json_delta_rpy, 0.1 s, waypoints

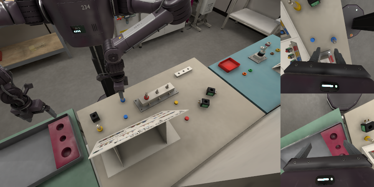R 443 -295 1002, 0 1 -100, 0 100 1, 110. L 361 112 993, 0 0 -100, -100 8 0, 47. Base. Camera 834 144 1620, -58 9 -81, 18 98 -2

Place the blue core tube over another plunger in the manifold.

{"right": {"position": {"x": -0.4, "y": 4.2, "z": 1.4}, "rotation": {"roll": -0.5, "pitch": 0.0, "yaw": 0.0}}, "left": {"position": {"x": -0.3, "y": 4.2, "z": -0.4}, "rotation": {"roll": -0.3, "pitch": -0.1, "yaw": 0.5}}, "base": {"forward": -0.2, "left": -0.2, "turn_left": 0.1}}
